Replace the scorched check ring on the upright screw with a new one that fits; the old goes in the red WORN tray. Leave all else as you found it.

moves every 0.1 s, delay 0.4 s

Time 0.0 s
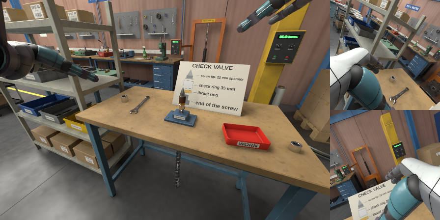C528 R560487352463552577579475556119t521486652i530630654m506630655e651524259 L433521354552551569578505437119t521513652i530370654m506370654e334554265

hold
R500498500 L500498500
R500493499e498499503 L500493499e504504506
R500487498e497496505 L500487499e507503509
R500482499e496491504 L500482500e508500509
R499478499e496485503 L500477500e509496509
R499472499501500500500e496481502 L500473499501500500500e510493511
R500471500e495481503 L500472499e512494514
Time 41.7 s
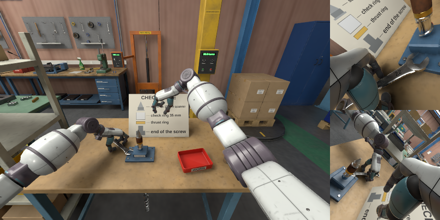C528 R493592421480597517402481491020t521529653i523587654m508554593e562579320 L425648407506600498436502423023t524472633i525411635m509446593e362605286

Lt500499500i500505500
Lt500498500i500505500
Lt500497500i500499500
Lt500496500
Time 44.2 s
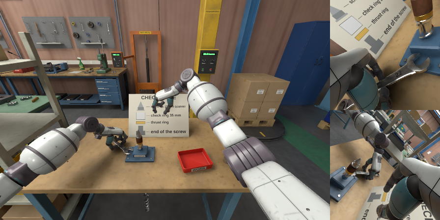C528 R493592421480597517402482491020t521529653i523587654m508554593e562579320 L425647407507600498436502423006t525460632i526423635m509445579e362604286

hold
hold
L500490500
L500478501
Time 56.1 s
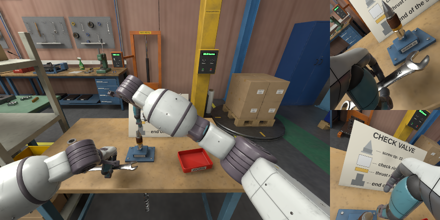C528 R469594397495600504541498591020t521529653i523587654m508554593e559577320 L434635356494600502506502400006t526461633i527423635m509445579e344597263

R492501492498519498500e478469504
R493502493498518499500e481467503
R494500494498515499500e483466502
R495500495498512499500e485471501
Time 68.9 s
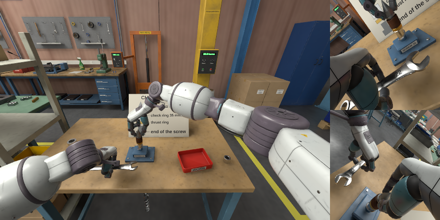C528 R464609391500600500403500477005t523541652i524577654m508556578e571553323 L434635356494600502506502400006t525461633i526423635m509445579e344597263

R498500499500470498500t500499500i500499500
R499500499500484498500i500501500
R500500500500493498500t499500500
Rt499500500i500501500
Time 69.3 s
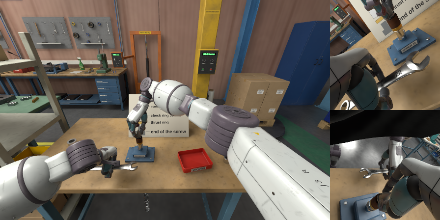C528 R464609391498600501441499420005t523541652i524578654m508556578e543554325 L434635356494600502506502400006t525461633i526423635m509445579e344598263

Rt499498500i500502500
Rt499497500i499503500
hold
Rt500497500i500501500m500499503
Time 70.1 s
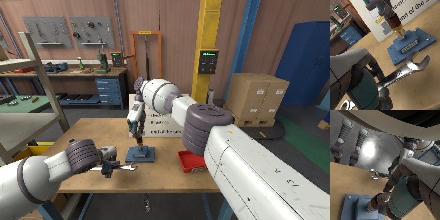C528 R464608391500600500458500409013t523536653i523583655m508556578e526551323 L434635356494600502506502400006t525461633i526423635m509445579e344597263

R502499500500543501500m500500503e578510505
R503498500500550502500m500500503
R502497499500552503500e582503496
R500499498499550503500t499499500m500500502
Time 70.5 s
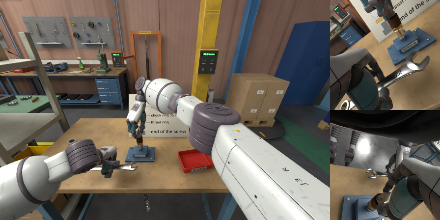C528 R464608391501600500446501416014t522534653i523583655m509554588e531551324 L434635356494600502506502400006t525461633i526423635m509445579e344597263

R500499498500546503500m500500502e559484492
R499499498500542503500
R500499499500539502500e535469492
R500500498500535502500
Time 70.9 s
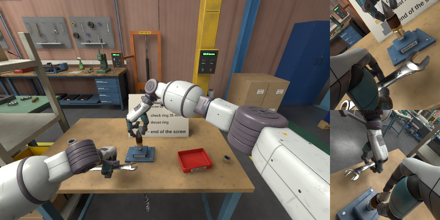C528 R464609391502600500405502469015t522533653i523584655m509555591e560554324 L434635356494600502506502400006t525461633i526423635m509445579e344597263

R501499499501532501500
R500500499500531501500e506461495
R500500499500531501500
R499500499501531501500e498479498
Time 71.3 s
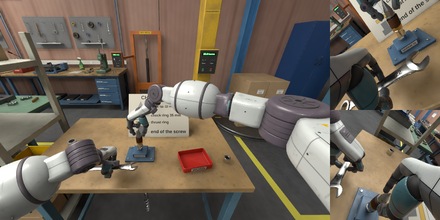C528 R464608391501600499404501526016t521533653i523584655m509554593e579545321 L434635356494600502506502400006t525461633i526423635m509445579e344597263

R500500499501531500500e501503500
R501501499500532500500e499520503
R501500500500537500500e492533506
R500501500500545499500e481537508
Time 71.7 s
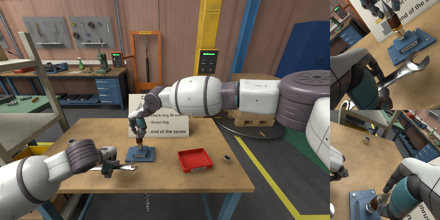C528 R465608391500600499424501565016t521533653i523584655m509554593e582530319 L434635356494600502506502400006t525461633i526423635m509445579e344597263

R499501500500552499500
R498500499500555498500
R498500499501548498500t500503500i500497500e454498508
R499500499501535498500t501504499i501496499
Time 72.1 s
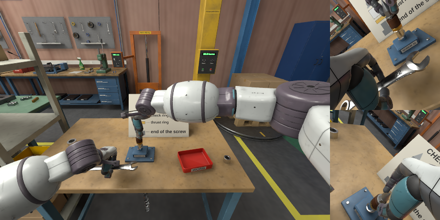C528 R465608391499600499463501593016t521533653i523584655m509554593e581535320 L434635356494600502506502400006t525461633i526423635m509445579e344597263

R501499500501520498500t501514497i502486497m500500497
R501500499500508498500t500501500i500499500m500500501
Rt500504499i500495499m500500499
Rt501511497i502488496m500500496
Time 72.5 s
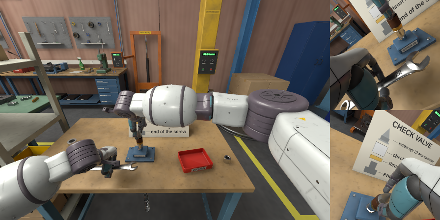C528 R465609391498600500531501595013t521534653i523582655m509554593e567542324 L434635356494600502506502400006t525461633i526423635m509445579e345597263

Rt502522493i504478492m500500496
Rt502526491i504475490m500500496
R500500500t502527491i504474490m500500496
Rt503527490i505473490m500500496
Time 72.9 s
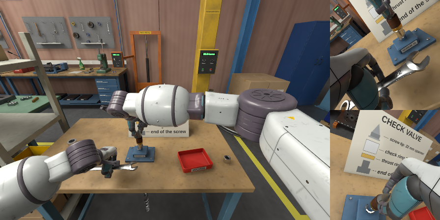C528 R464608391499600500542500591007t522538652i524578654m509554591e561542325 L434635356494600502506502400006t525461633i526423635m509445579e344597263

Rm500500496
Rm500500496
hold
R500500500500495500500t505526491i503475490m500501497
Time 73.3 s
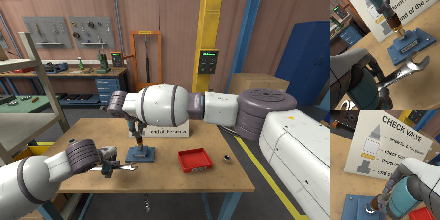C528 R464608391500600500542500591005t521540652i524576653m509555585e561542325 L434635356494600502506502400006t525461633i526423635m509445579e344597263

R500500500500488500500
R500500500500473500500t506524492i501477491m500501498e528498496
R500500501500456501500
R501500500500447501500t508522493i500479492e547502491
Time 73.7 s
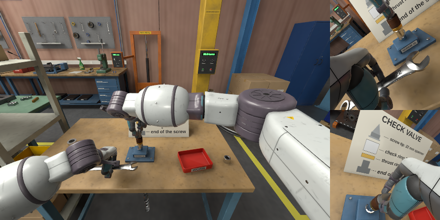C528 R464608391500600500542500591004t520540652i526576654m509555581e561542325 L434635356494600502506502400006t525461633i526423635m509445579e344597263

R501500500500447501500t507522493i503480493e541492490
R501500500500451501500t505521493i503481493e528473491
R500500500500459502500t503520493e517471493
R500500500500465502500i503481493e509482496
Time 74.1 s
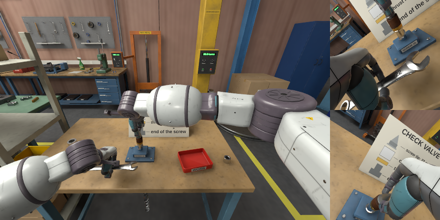C528 R464608391501600500498500600005t520540652i524575654m509556579e571541323 L434635356494600502506502400006t525461633i526423635m509445579e344597263

R500500501499467502500i503480493
R500500501499468501500t504521493i504479492e504522501
R500500501499468501500
R500499501500468501500e495532503
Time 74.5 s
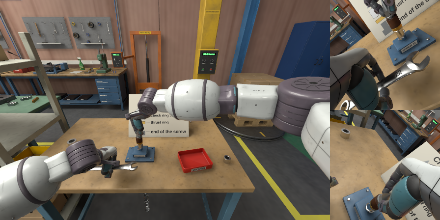C528 R465608391501600501438500579005t522540652i524576654m509556579e582533320 L434635356494600502506502400006t525461633i526423635m509445579e344597263

R499499500500467501500t503522492i503478492
R499499500500464500500t502523492
R500500500499462500500e470526507
R500500501499459500500
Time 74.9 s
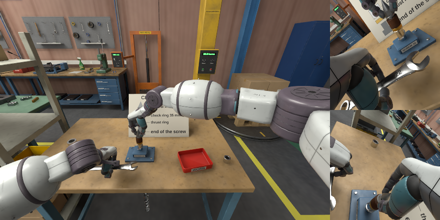C528 R464608391500600500410500543005t523540652i525576654m509556579e583538320 L434635356494600502506502400006t525461633i526423635m509445579e344597263

R499500501499455500500
R499500501500451499500e433504508
R499500500500449499500t502521493i504478492
R499501500500448498500t501518494i503480493
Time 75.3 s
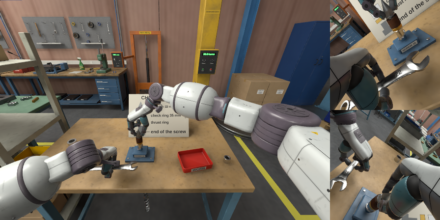C528 R464608391499600501400500494005t523540652i524577654m509556578e576551322 L434635356494600502506502400006t525461633i526423635m509445579e344597263

R499501500500456498500t500508498i501491498
R499501500500469497500t500499500i500499500
R499501500500483497500i500501500
R500501500t499499500
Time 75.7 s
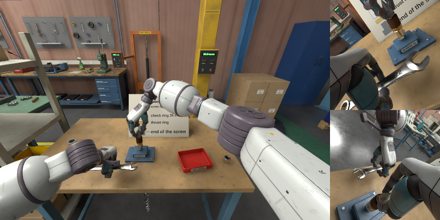C528 R464608391498600501426499432005t524541652i524577654m509556578e553554325 L434635356494600502506502400006t525461633i526423635m509445579e344597264

R500501500500498498500
Rt499499500i500501500
Rt499497500i500502500
Ri500502499
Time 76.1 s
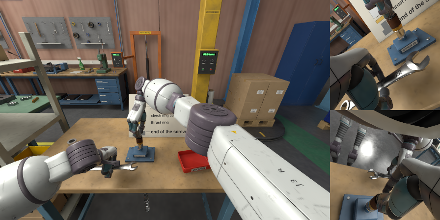C528 R464608391498600500457499410008t525539652i523579655m509556578e528552324 L434635356494600502506502400006t525461633i526423635m509445579e344597264

hold
Rt499498500i500501500m500499506
R501500500500506500500m500500507e514498503
R501500500500514500500t498498501i499501501m500500507
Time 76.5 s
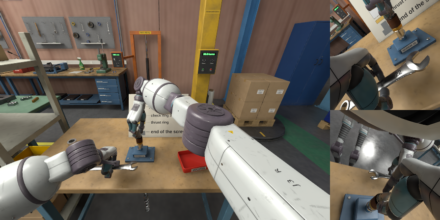C528 R464608391500600500458500409011t524536652i523581655m509556578e526551323 L434635356494600502506502400006t525461633i526423635m509445579e344597263

R502499500500527500500m500500504 Lt500490495
R502499500500541501500i500501500m500501504
R503498500500551501500m500500503e586508501
R502498499499553502500m500500503
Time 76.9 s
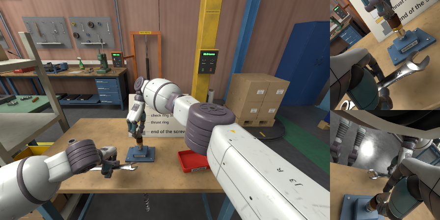C528 R464608391500600500453500412014t523534652i523582654m509555584e528551323 L434635356494600502506502400006t525461633i526423635m509445579e344597263

R500497498499552503500e573494492
R499500498500548503500m500500502e561483491
R500498499501544502500
R500500498500539502500m500499502e536470491
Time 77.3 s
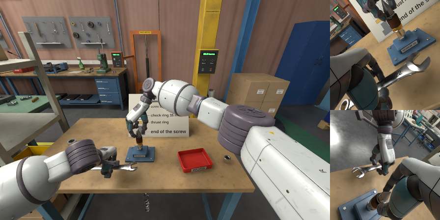C528 R464608391503600500413502451016t522533653i523583655m509556589e553553325 L434635356494600502506502400006t524461633i526423635m509445579e344597263

R500500499500535503500
R500500499500533502500
R500499499501532501500e505459495
R500499499501531501500
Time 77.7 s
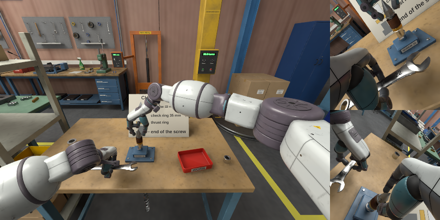C528 R464608391502600500401502515016t522533653i523584655m509555591e576547322 L434635356494600502506502400006t524461633i526423635m509445579e344597263

R500500498500530501500e497478498
R500500498500530500500e498502501
R500500500500532500500e499519503
R500501501501539499500e493535506
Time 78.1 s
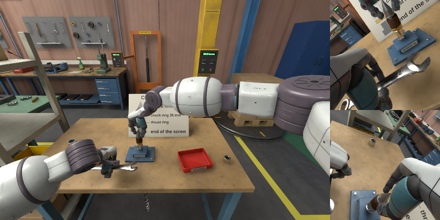C528 R465608391500600499418501557015t522533653i523584655m509554593e582532320 L434635356494600502506502400006t524461633i526423635m509445579e344597263

R500500500500546499500e482535508
R499500499500552499500
R499499500501555499500t500501500i500501500
R498500499501547498500t500502500i500497500e453499508
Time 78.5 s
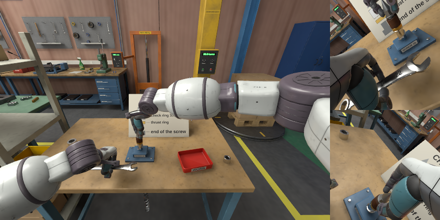C528 R465608391499600499450501587015t522533653i523584655m509554593e581530320 L434635356494600502506502400006t524461633i526423635m509445579e344597263

R498500499500533498500t500505499
R500499500500518498500t500501500i500501500
R501501499500508498500i500499500
Rt500506499i500494499m500500499
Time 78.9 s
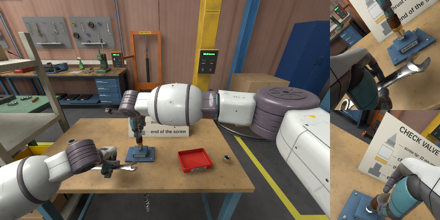C528 R465608391498600499520501598015t522534653i523584655m509554593e571540323 L434635356494600502506502400006t524461633i526423635m509445579e344597263

Rt500499500i500501500m499500500
Rt500499500i500500501
Rt500507498i501493498
Rt502521494i503480494m500500496
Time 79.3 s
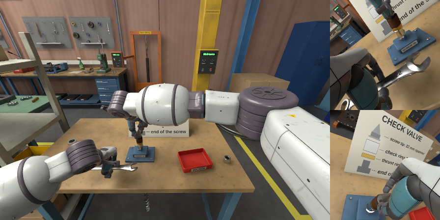C528 R465608391499600500542501591012t522536653i523582655m509554593e561540324 L434635356494600502506502400006t524461633i526423635m509445579e344598263

Rt503531489i505471489
Ri505472489m501500496
Rt504529489m501500496
R500499500500494500500m500500496
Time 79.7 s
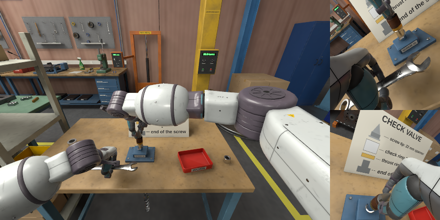C528 R465608391500600500542500591007t522538652i524579654m508554592e561540325 L434635356494600502506502400006t524461633i526423635m509445579e344597263

R501499500500486500500m500500496
R501499500500471500500t507527490i504475490m500500496e530497496
R501499501500456501500t507526491i503476491m500500496e543498493
R501499501501447501500t507525491i502477491m500500496
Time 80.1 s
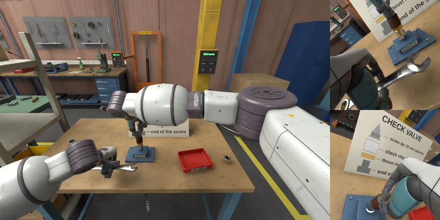C528 R464609391500600500542500591004t519541652i525577654m509555586e561540325 L434635356494600502506502400006t524461633i526423635m509445579e344597263

R501499501501446501500t508524492i502478492m500501497e540492490
R501499501500451502500t507523492i504479493e527473491
R500498501500460502500e514466493
R500499501500466502500i503480493e508483496
